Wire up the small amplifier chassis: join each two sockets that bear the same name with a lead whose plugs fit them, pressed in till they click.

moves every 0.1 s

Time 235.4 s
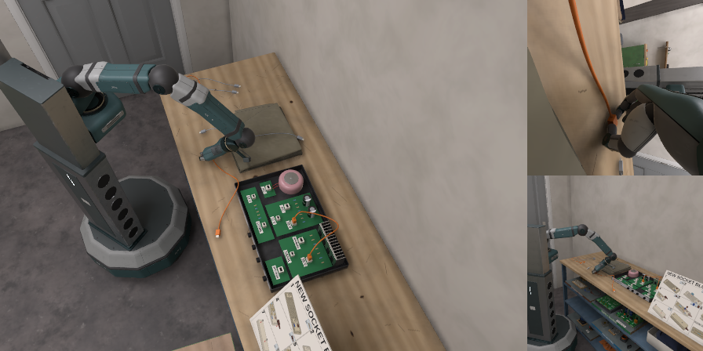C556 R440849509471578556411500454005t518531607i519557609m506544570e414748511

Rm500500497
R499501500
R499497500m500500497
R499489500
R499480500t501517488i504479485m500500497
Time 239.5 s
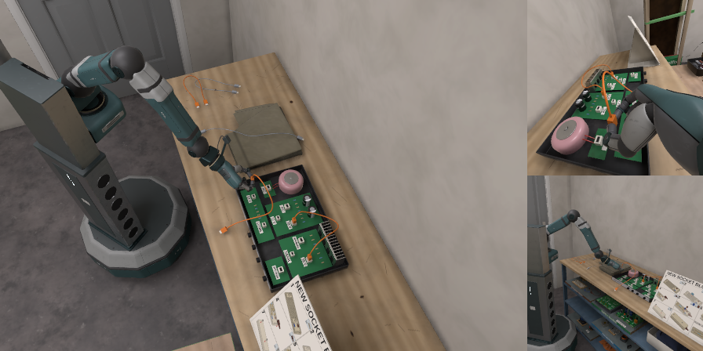C556 R488825460576560525524511403005t518532608i519557609m506545563e396719496

R514534504491496492500
R511526503494497494500
R507517502496498496500
R503508501498499498500t500515490i504480486
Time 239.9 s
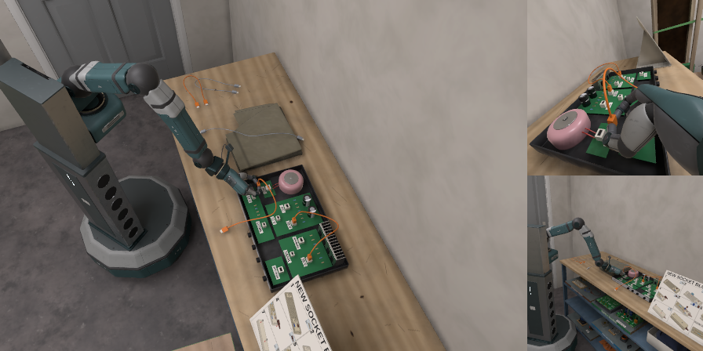C556 R493836462580556523529499404005t518531608i519557609m506545563e403733495

Rt499511493i503483489m500501499
Rt499507495i503486491
hold
Rt499507495
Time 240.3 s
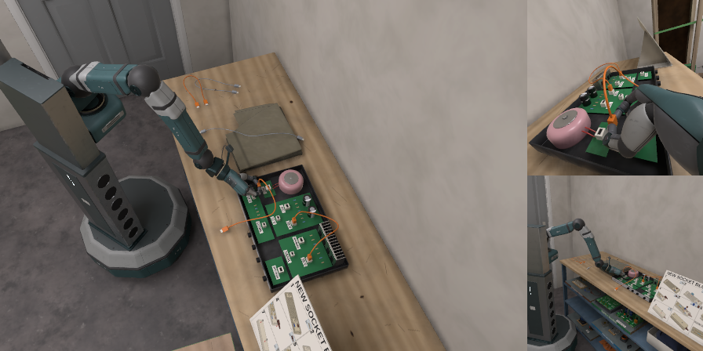C556 R493837462580556523529498404005t517531608i518557609m506546562e403733494

hold
hold
hold
hold
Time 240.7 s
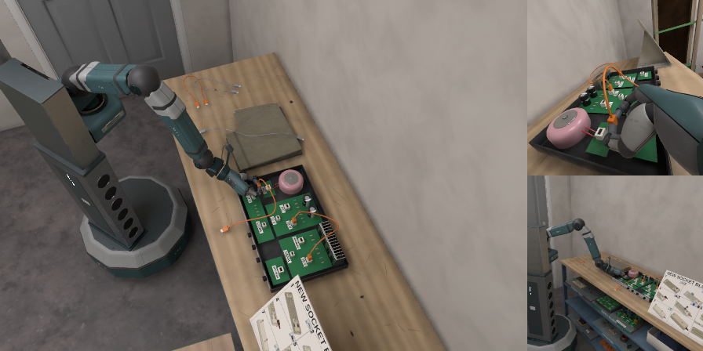C556 R493837462580556523529498404005t517531608i518557609m506546562e403733494

hold
hold
hold
hold
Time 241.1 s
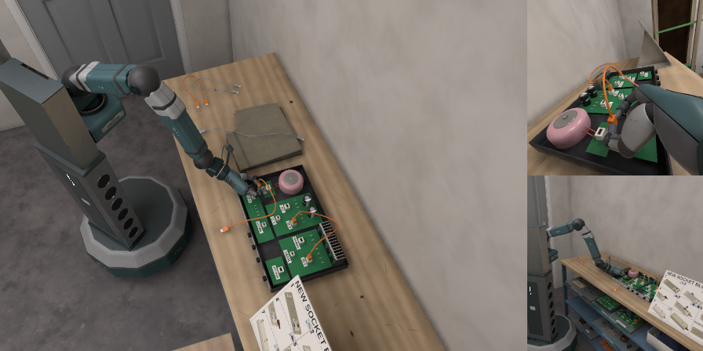C556 R493837462580556523529498404005t517531608i518557609m506546562e403733494

R505501502499499499500
R510501504499499498500t499510493i503484489m500499501
R516502506499498498500i504483488
R518503507499498497500
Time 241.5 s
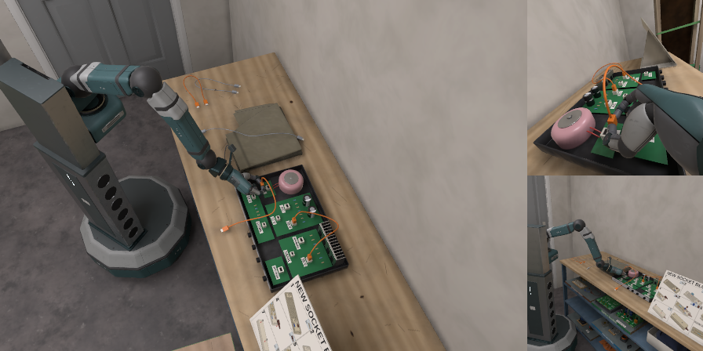C556 R497837463580554524531496405005t517532608i519557609m506545562e405736495

R514504505499498498500t500510493
R509504503499499499500
hold
R501501501
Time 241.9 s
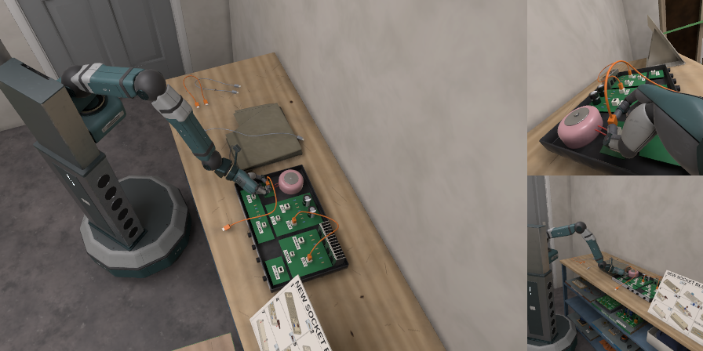C556 R501839465581553525533495406005t517531608i518558609m506545563e407740496

hold
hold
hold
hold
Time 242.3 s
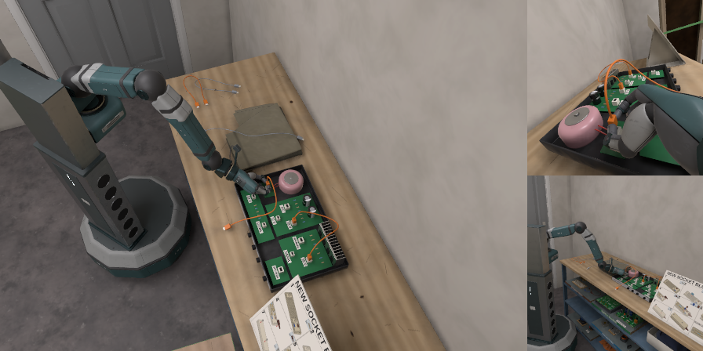C556 R501839465581553525533495406005t517531608i518558609m506545563e407740496

hold
hold
hold
hold
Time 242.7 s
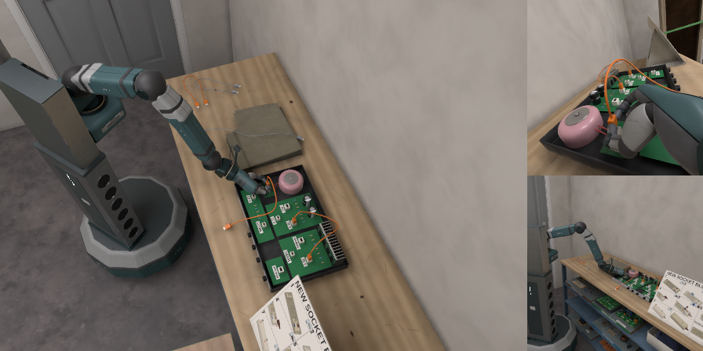C556 R501839465581553525533495406005t517531608i518558609m506545563e407740496

hold
hold
hold
hold
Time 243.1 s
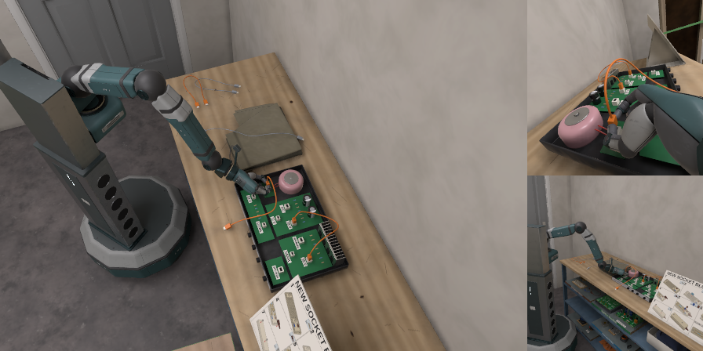C556 R501839465581553525533495406005t517531608i518558609m506545563e407740496

hold
R500500499504501501500
R499501499507503502500
R499502499
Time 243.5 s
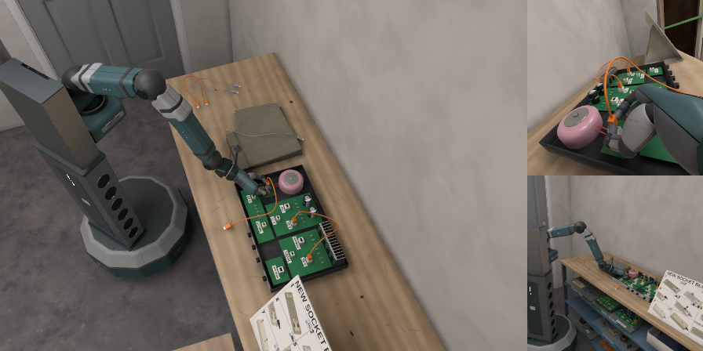C556 R501839465581553526531500405005t517531608i518558609m506545563e407739496

R500502500
R500503500
R500503500
R500504500t500512493i504481487
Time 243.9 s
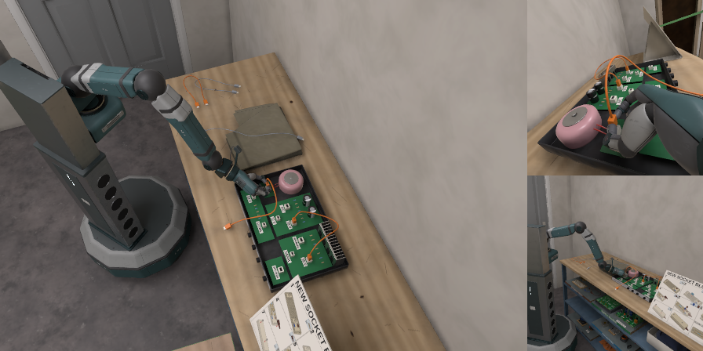C556 R501840465581553526530501405005t517531608i518558609m506545563e407740496

R500505501t500515491i505479485
R500505501t500518489i505477482
R500506501t501520487i506475480
R500508501t501523485i506474477
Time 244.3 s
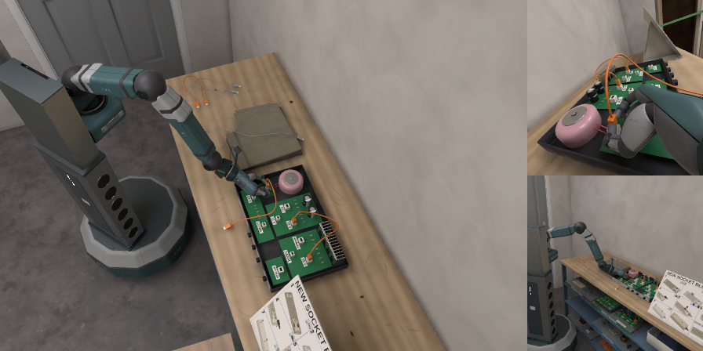C556 R501841465581552526530501405005t518531608i519557609m506545563e407740496

R500509501t502525483i507472475
R501510501
R501511501
Rt503526481i506473478
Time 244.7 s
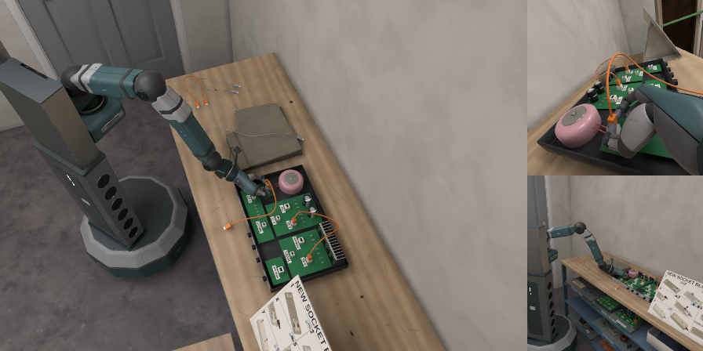C556 R501841465581552526530501405005t519532608i519558609m506545563e407741496

R501511501
hold
R501510501
R502509502
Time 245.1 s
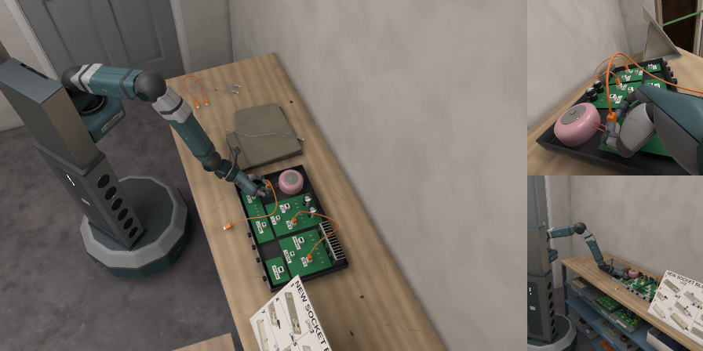C556 R501842465581552526530501405004t522533607i519558609m506545563e407741496

hold
R502508501
hold
hold
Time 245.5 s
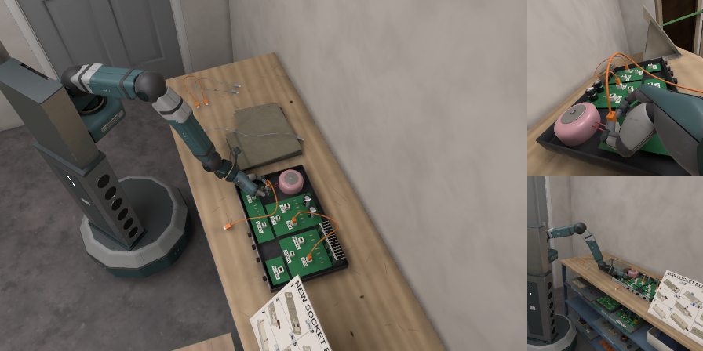C556 R501842465581552526530501405004t522533606i518559609m506545563e407741496

hold
hold
hold
R503507502
R503508503
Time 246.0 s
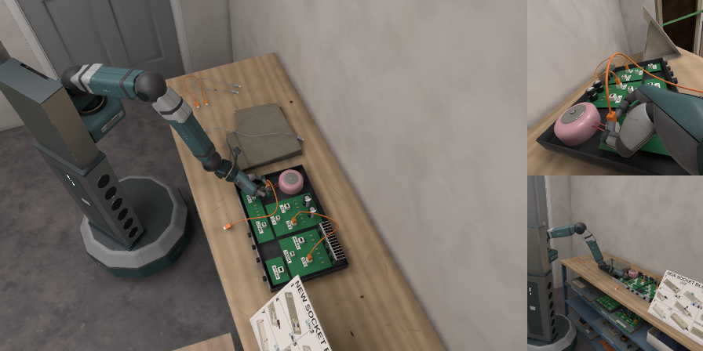C556 R501842465581552526530501405004t522533606i518559609m506545563e407741496

R504509503500499501500
R503510503
R503511502501500501500
hold
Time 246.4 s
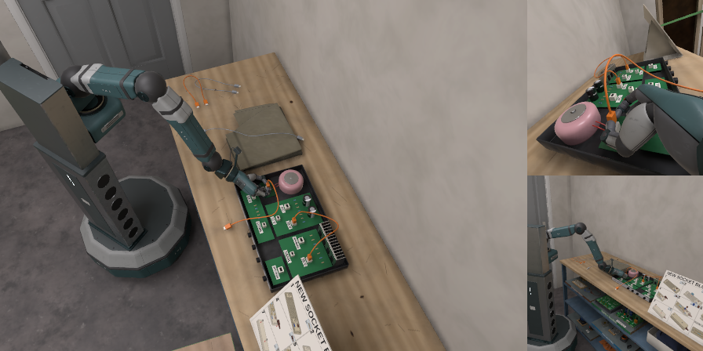C556 R501842465581552527531501405004t523533606i518559609m506545563e407742496

R502510503
R500507502
hold
hold
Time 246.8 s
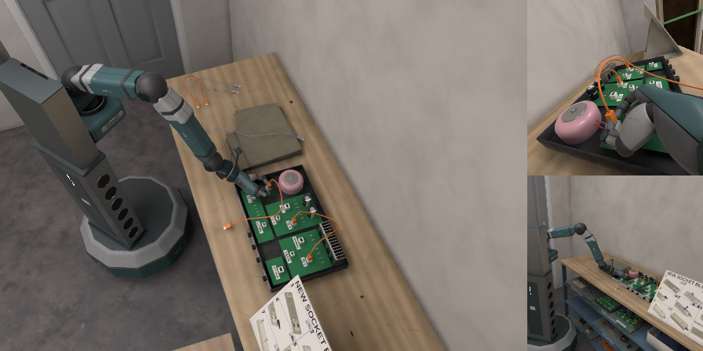C556 R502843465581552527531501405003t523534606i518559609m506545563e408742496

hold
hold
hold
hold
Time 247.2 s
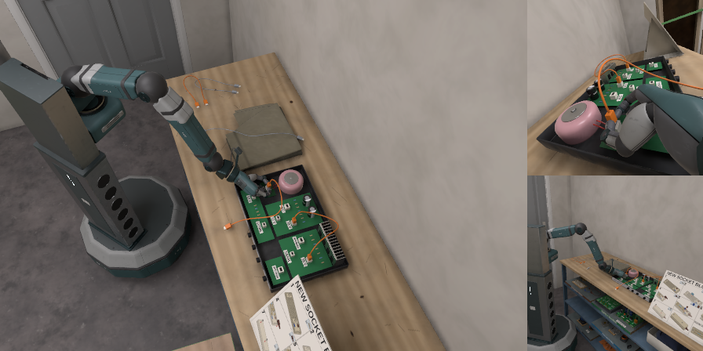C556 R502843465581552527531501405003t523534606i518559609m506545563e408742496

hold
hold
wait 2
R500503501t499516492i504481488
R500500500t500503499i501496499
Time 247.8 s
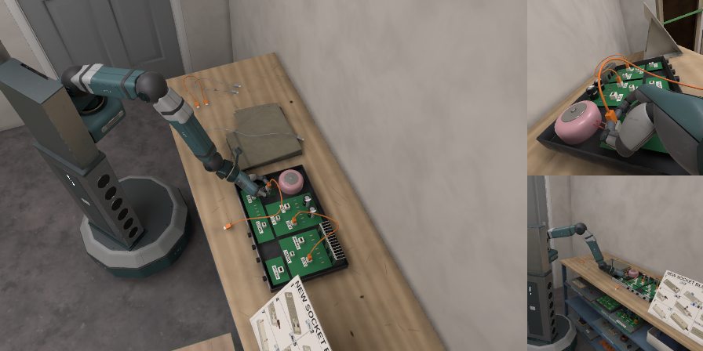C556 R502843465581553527531502405003t523533607i518559609m506545563e408742496

R500499500t500498500i500501500
R500498500t501496500i500504500
R501495501t500493500i499508499m500500502
R501490501t497494500i499507498m500499506
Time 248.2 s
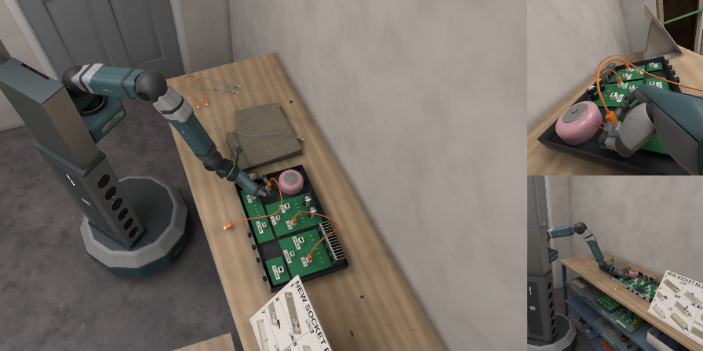C556 R502842466580553527531502405010t523529607i518563609m506545563e407741496

R502485501t496499500i499503499m500498507
R502484501m500499507
R502489501t497502500m500500506
Ri500499500
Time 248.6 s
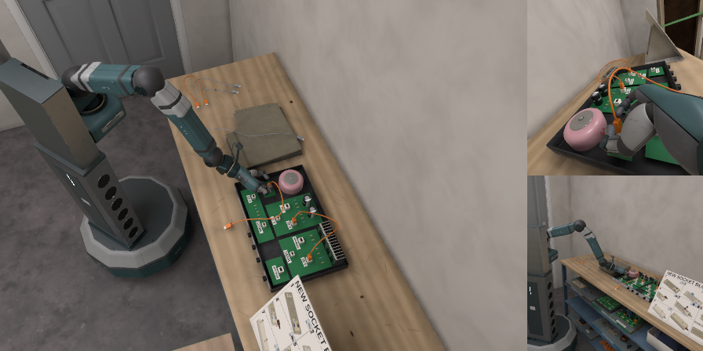C556 R503836466580553527531502405012t519528607i517566608m506543572e406736497

hold
hold
R501500498t500504500i501494500m500500501
R502500496
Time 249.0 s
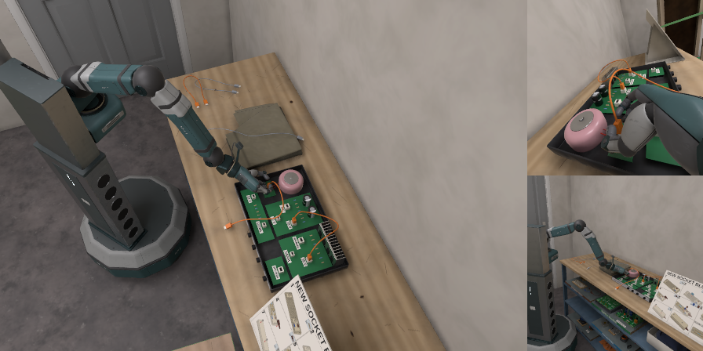C556 R503836466581553527531502405010t517529607i517565608m506543574e406737497

R502500496t500504500i501494500
Ri500494499
R500500500t500502500i500494500
Rt500502500i501494500
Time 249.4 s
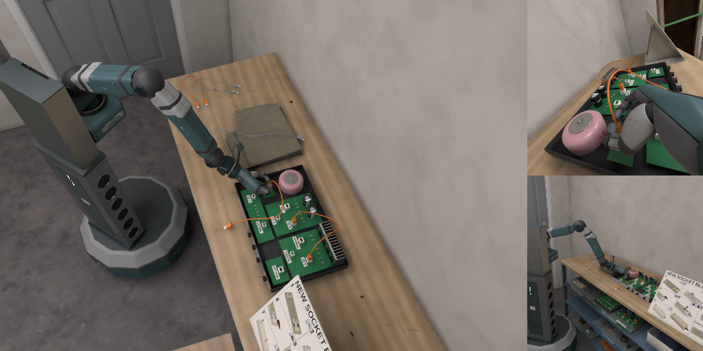C556 R503836465581553527531502405002t517533607i518557608m506543574e406737497

R500502500t500503500i501495500
R500504500t500504499i501495499
R498506503i501495498
R496507506500499500500t499504499i500495498
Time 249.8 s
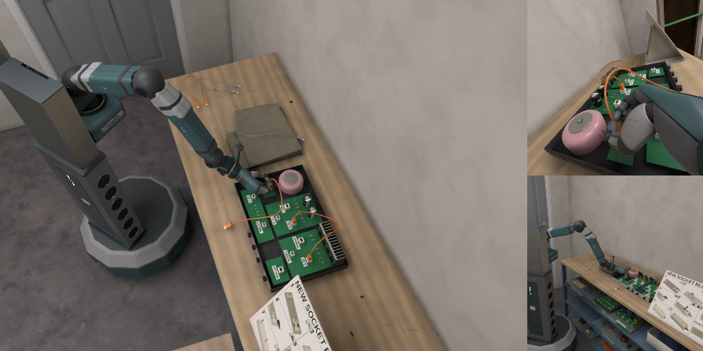C556 R503836465581552527531502405000t519536607i519552608m506543574e406737497

R496509506t499504500i500499500
R498512504t500504497i501495497
R498517502t501515491i503485490m500500497
R498521501t502523483i505478482
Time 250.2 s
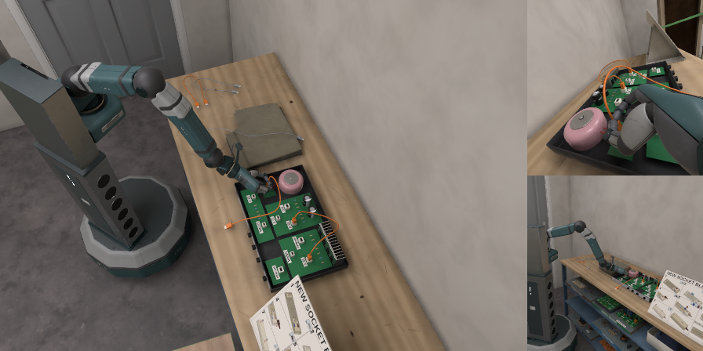C556 R503837466581552527531500405000t520538605i520551606m506543574e407739497

R498525501t502524482i505477481m500500497
R499526501m500500497
R498525502t502522485i505478484m500500497
R498525503m500500497
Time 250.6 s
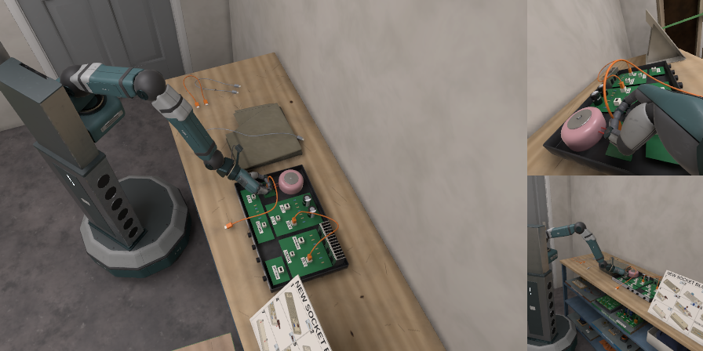C556 R503839465582551526531499405000t520540603i520550605m506543569e407741496

R498525503502500503500m500500497
Rm500500497
R498522503i504479484
R499509504t501517490i503485490m500500501
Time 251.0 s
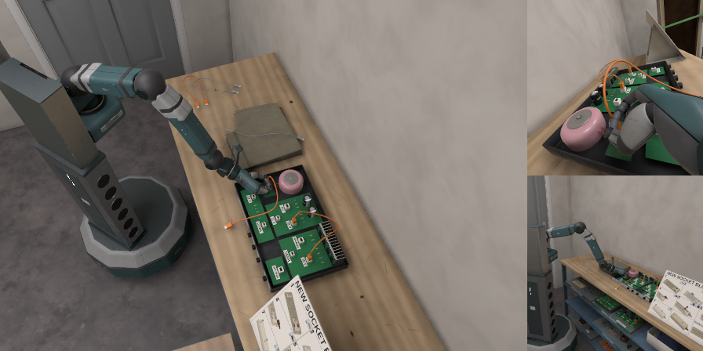C556 R503838465581552527531500405000t520539604i520549605m506544566e407741496

R499496504t498506498i500498499m500500505
R499493503t498497502i499508502m500499507
R498493501t498496502i499509502m500500502
R489494498500501499500t499496501i499508501m500500502
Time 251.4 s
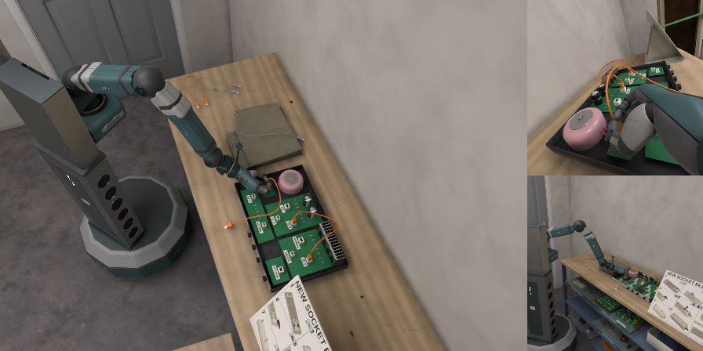C556 R502836466581553527531501405000t518536606i519558608m506543571e406737497

R482497494500502500500t500497501i499504501m500500502
R486500496t500499500i499500500m500500502
R495501499i500499500m500501502
hold
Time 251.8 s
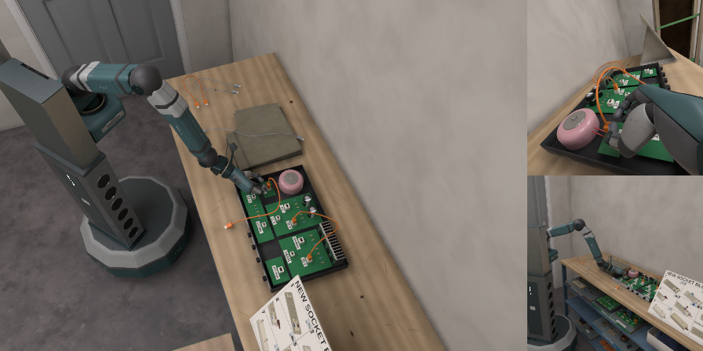C556 R497836464581553526529501404002t517535607i518559608m506543573e405734496

Rt500501500i500499500
Rt500505500i500495500
Rt500504500
R500500500i501495500
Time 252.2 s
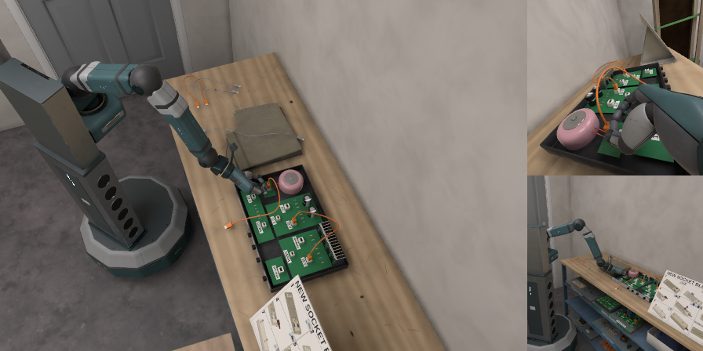C556 R497836464581553526529501404000t517538607i519555608m507544574e405734496

Rt500502500i501495500
hold
Rt500503500
R500499500t500500499i500499499
R498496499t501507496i501492495m500500499
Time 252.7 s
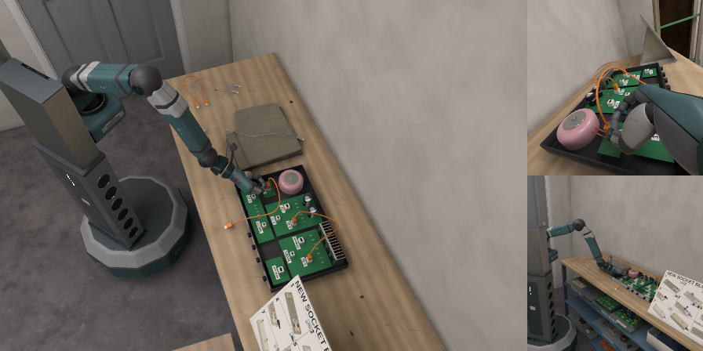C556 R497836464581553526529501404000t517540607i519552609m506544574e404734496

R496492499t501504497i501495497m500500497
R493484498500501500500t500502499i500498499
R489477497m500500497
R485469496500502500500i500498499m500500497
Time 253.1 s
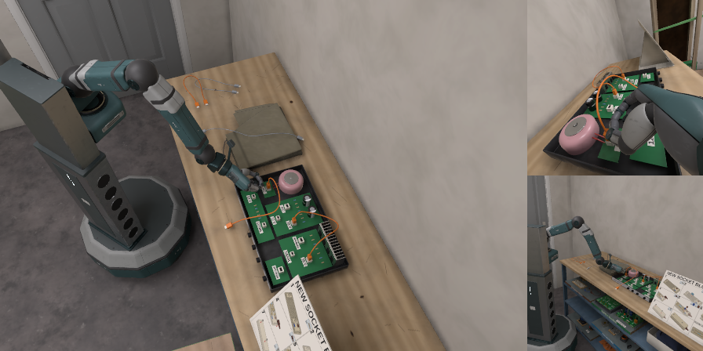C556 R495831463581553525528501404000t517540606i519551608m507544571e401728496

R484464495500502500500m500500497
R485466496500502500500t501501499i501498499
R488473497
R492482498500501500500i500499499
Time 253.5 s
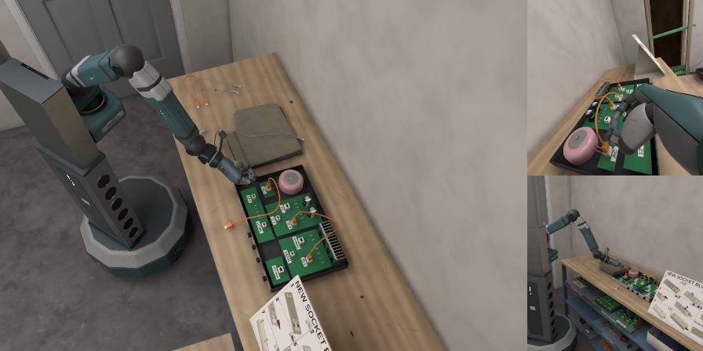C556 R488815461582553522526501403000t518539606i520551608m507544568e394716498

R495489499i500499499
R498495500
R499498500
R500500500
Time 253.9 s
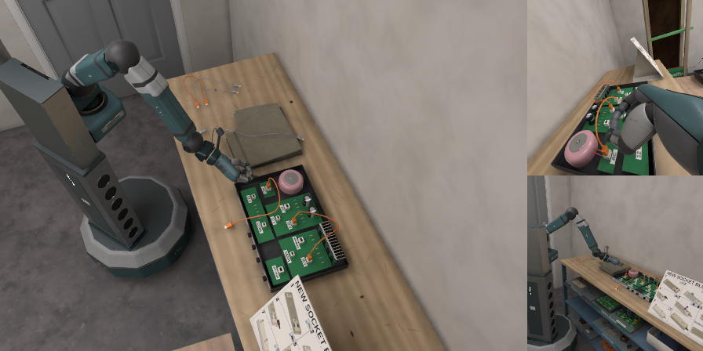C556 R487812461582553522525501403000t518539606i520551608m507544568e392713499

hold
Rt500501499
R497502496499500502500t500497500i500504500m500500501
R494506491497500505500t499490502i498513501m500500504
R489511482495499510500t499486500i498518500m500500506
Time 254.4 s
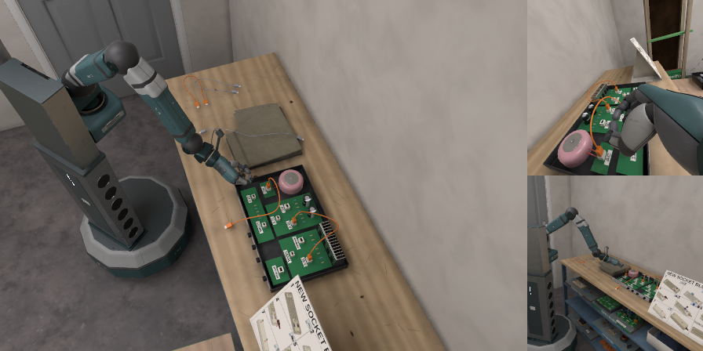C556 R485814458579558521525500403003t517534607i519559608m507544571e391713498

R484517474493498515500t500487501i498514500
R478521465491497519500t500493501
R475524460490495521500t500498500i499502500
R474525458491494522500
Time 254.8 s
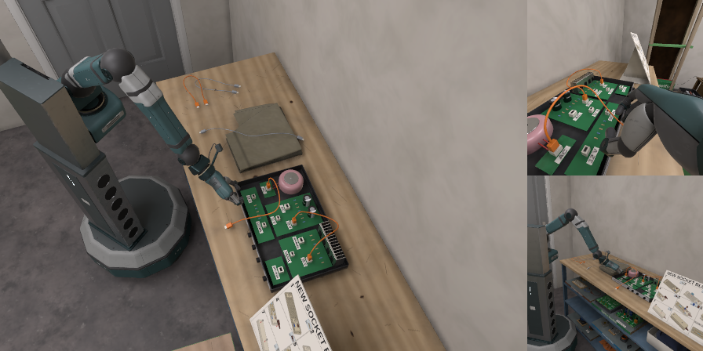C556 R475825443558580516532495405017t517524607i517569608m507544574e389715491

R474526458493493522500
R477523462495493520500
R480519468497493517500
R485513477498495512500
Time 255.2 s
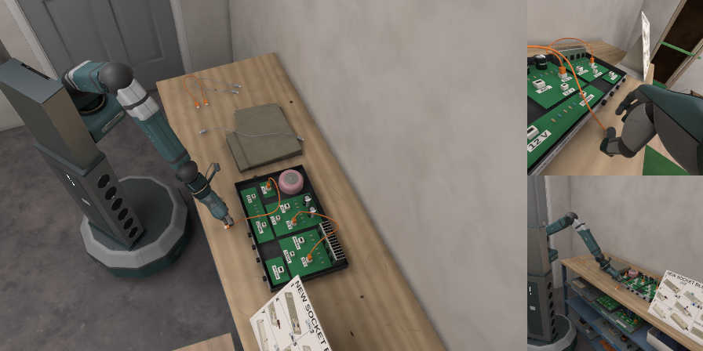C556 R465835428533593515542500409017t517525607i517569608m507544574e388720483

R490508485498497507500
R495504493
R498501497
R499500499500500500500
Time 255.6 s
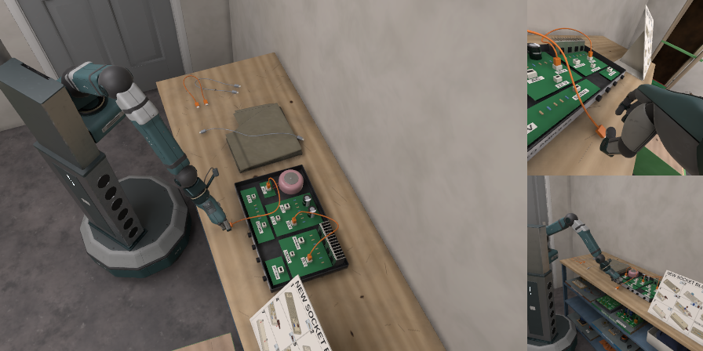C556 R463836426528595514544500410017t517525607i517569608m507544574e387722481

hold
R500501500
R502505501
R504510502
R507518503500499499500
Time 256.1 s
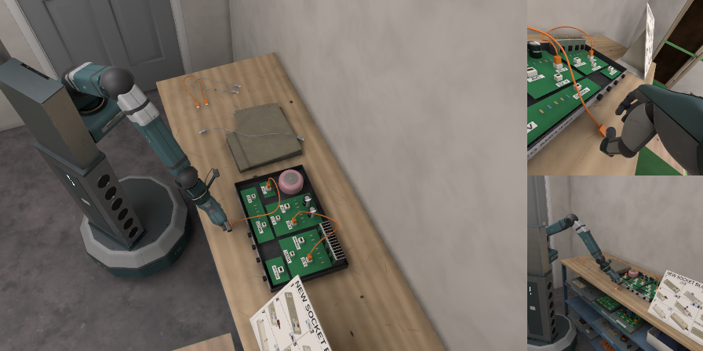C556 R464838426529595514544500410017t517525607i517569608m507544574e388724481

R508524504
R506522503500499500500
R503517502
R500513501
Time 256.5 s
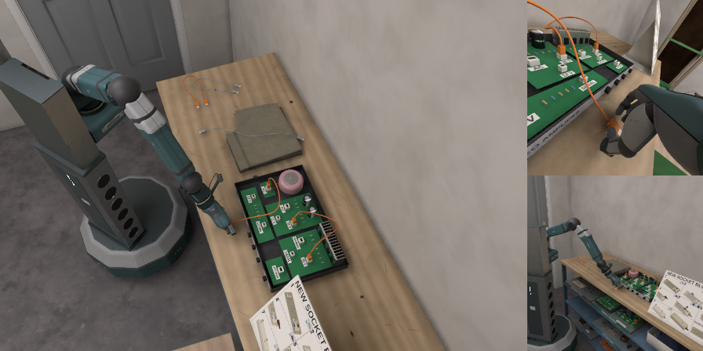C556 R466847427528595515545500411017t517525607i517569608m507544574e392731479

R499511500
R500506500
hold
R500500500
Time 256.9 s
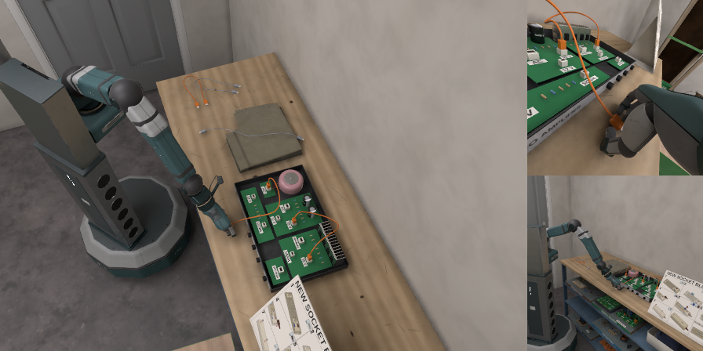C556 R466850427529595515546500411017t517525607i517569608m507544574e393733479

hold
Rt501505500i501495500
hold
Rt500504500i500495500
Rt500502500i501495500
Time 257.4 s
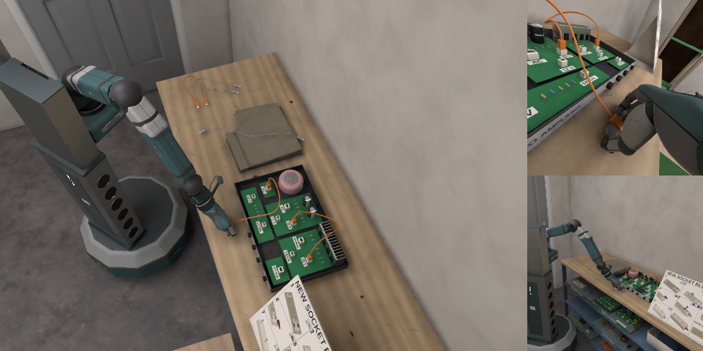C556 R466850427529595515545500411010t518529607i518565608m507544574e393733478

Ri501495500
Rt500502500i501495500
Rt500503500i500495500
Ri500497500
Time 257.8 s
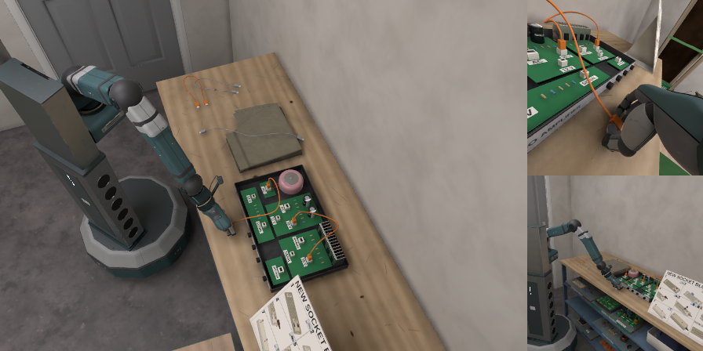C556 R466850427529595515545500411006t518531607i518559608m507544574e393733478

Rt501506496i501493496m500500499
Rt502514492i503487491m500500497
Rt502520488i504482487
Rt502518490m500500497
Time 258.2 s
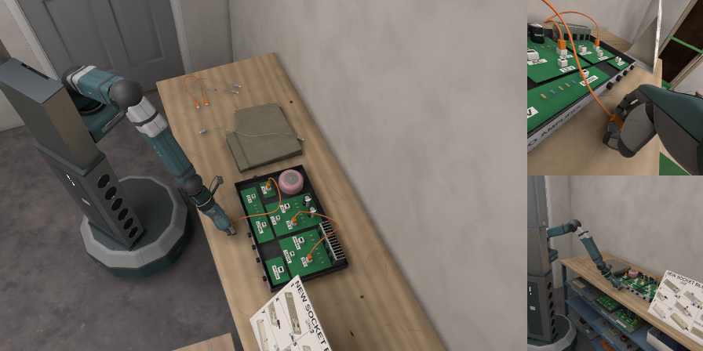C556 R466850427529595515545500411003t518534605i520558607m507544572e393733478

Rt502519490i503481488m500500497
Rt503518491m500500497
Rm500500497
Rm500500497
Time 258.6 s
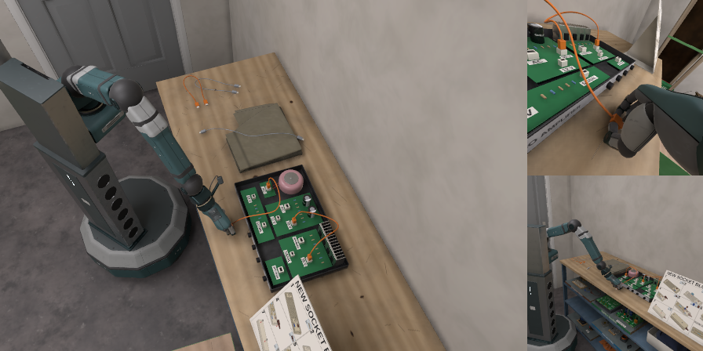C556 R466850427529595515545500411002t518534605i518558607m507544568e393733478

R500499500
R500495500m500500497
R500490500
R500484500
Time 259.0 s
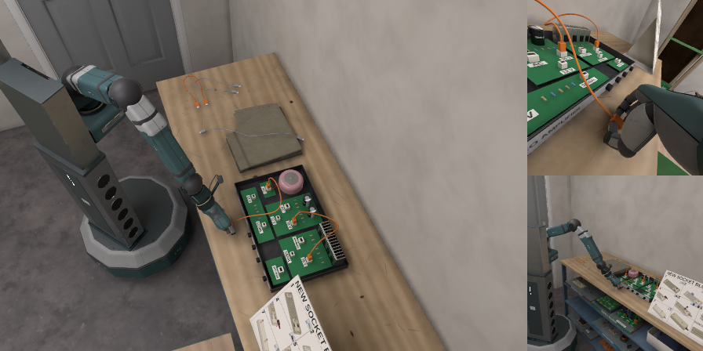C556 R466848427529595515545500411002t518534605i518558607m507544565e392731479

R500479500m500501498
R500479500
R500482500
R500489500
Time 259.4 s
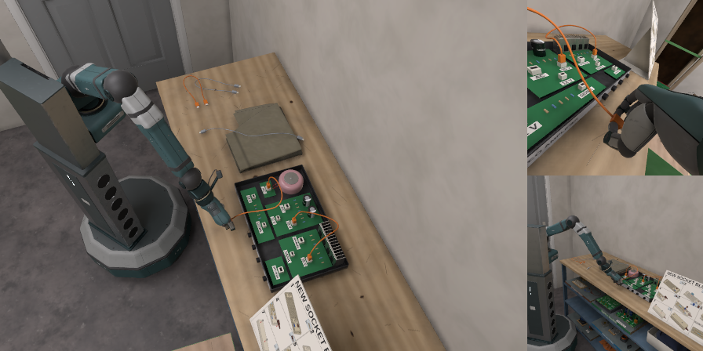C556 R466840427529595515545500411003t518534605i518558607m507545563e390725481

hold
hold
hold
hold
hold
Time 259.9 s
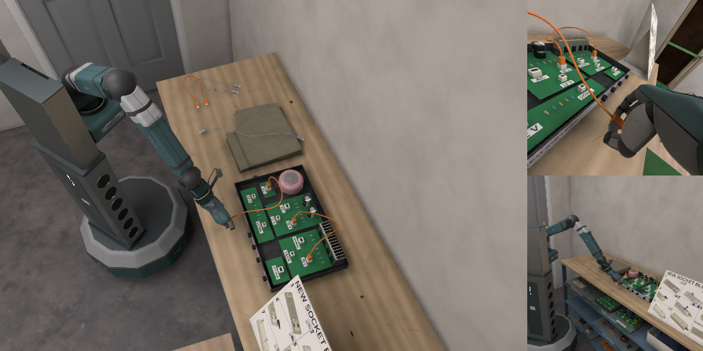C556 R466839427529595515545500411003t518534605i518558607m507545563e390725481

R503496502500500499500
R508491504500501497500
R516482506501502494500
R524476509501503492500
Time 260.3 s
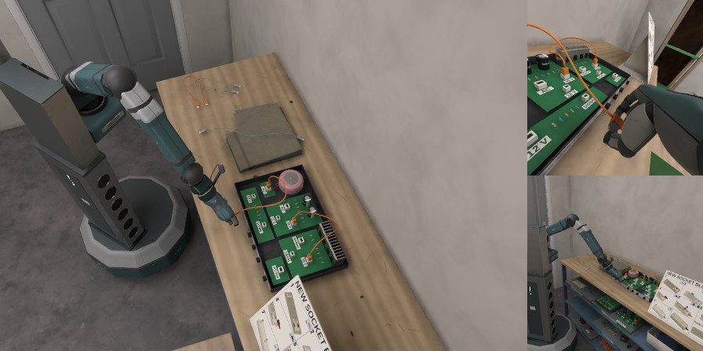C556 R471833429535593515543498410003t518534605i518558607m507545563e390723483

R533477512502504489500
R539482514503504486500
R535489513503504487500
R527496510502503490500
